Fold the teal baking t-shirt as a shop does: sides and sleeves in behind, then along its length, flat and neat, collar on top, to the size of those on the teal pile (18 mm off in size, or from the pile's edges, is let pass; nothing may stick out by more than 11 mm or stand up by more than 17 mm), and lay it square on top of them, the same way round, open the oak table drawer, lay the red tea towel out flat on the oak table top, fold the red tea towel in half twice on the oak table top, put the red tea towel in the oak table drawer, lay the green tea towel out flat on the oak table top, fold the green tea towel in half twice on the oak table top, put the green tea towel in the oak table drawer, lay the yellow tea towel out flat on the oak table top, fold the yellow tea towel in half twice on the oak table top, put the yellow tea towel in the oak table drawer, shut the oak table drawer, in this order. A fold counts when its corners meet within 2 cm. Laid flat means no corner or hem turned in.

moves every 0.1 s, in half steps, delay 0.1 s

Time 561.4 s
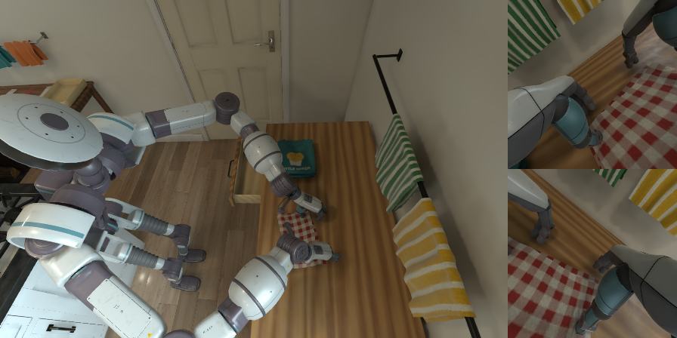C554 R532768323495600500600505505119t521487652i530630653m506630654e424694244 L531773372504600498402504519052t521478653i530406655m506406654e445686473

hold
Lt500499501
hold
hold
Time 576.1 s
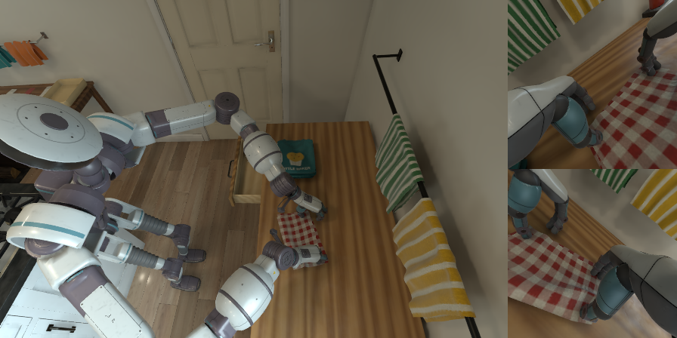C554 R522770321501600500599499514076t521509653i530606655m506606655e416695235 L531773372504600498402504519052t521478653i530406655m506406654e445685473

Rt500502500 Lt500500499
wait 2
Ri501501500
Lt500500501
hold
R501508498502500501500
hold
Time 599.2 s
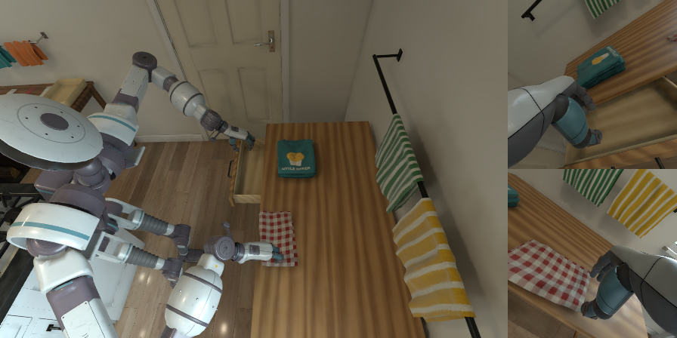C554 R481754321513599500599487498062t522516653i530599655m506599655e395698218 L451759475506600500400506493049t521477653i530407655m506407654e338661538

L467536567500500496500
L469542559
L473548549501502498500
L479550536501504498500
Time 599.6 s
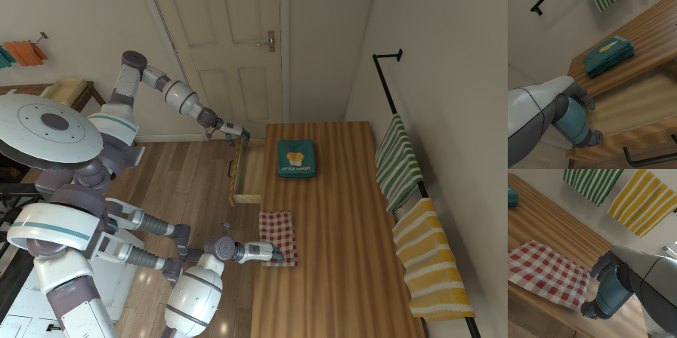C554 R481754321513599500599487498062t522516653i530599655m506599655e395698218 L443768491509600500401509493052t521479654i530406655m506406654e326657537

L487542525499504497500e491514499
L492528516
L496512507
hold
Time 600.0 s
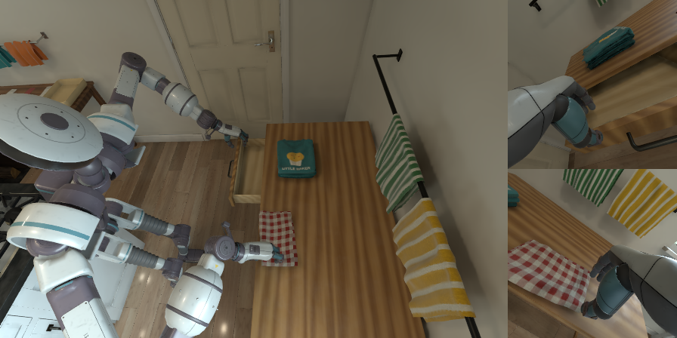C554 R481754321513599500599487498062t522516653i530599655m506599655e395698218 L441775496510599500401510495052t522479654i530406655m506406654e324659537

L500500500
hold
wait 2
L500504500t500502500i500498500m500498500
L498508499
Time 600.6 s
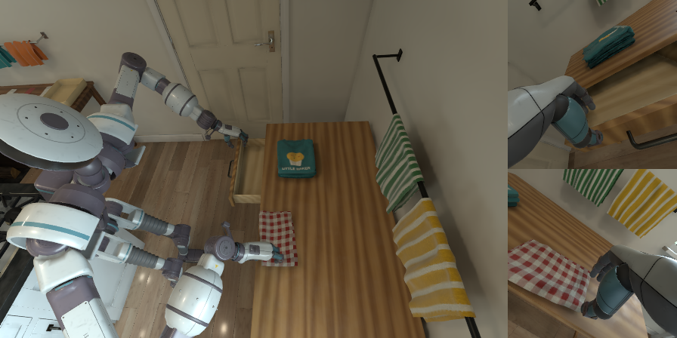C554 R481754321513599500599487498062t522516653i530599655m506599655e395698218 L440776496510599500401510495052t522479654i530406655m506406654e324659537

L496510500i500498500
L494510501i500498500m500498500
L497512501t500502500i500497500m500498500
L498512499i500498500m500498500
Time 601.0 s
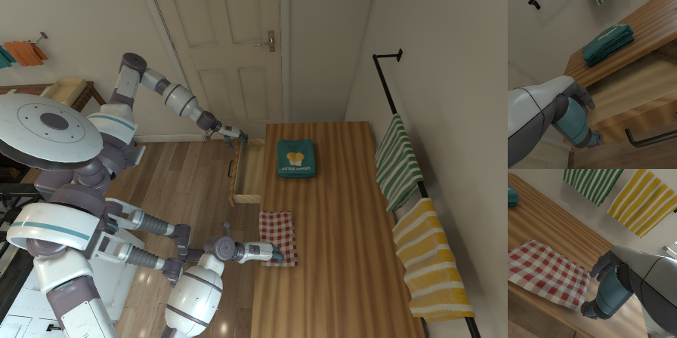C554 R481754321513599500599487498062t522516653i530599655m506599655e395698218 L439778496510599500401510495057t521480654i530404655m506403655e325660537

L498512499
L500510500
L500510500
L500512500
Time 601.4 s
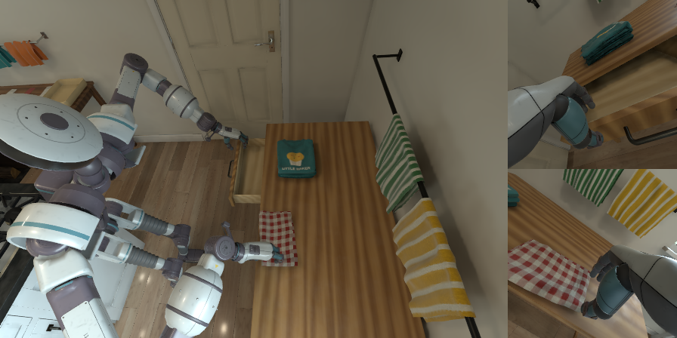C554 R481754321513599500599487498062t522516653i530599655m506599655e395698218 L439780496510599500401510495059t521482654i530402655m506402655e326661537

L500512500
L500510500
L499512502
L499512502
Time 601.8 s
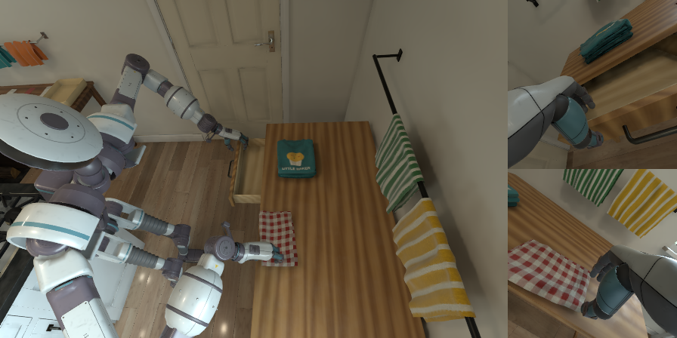C554 R481754321513599500599487498062t522516653i530599655m506599655e395698218 L439783496510599500401510495060t521482654i530402655m506402655e327662537

L500512500
L501510498
L501512498
L500512500
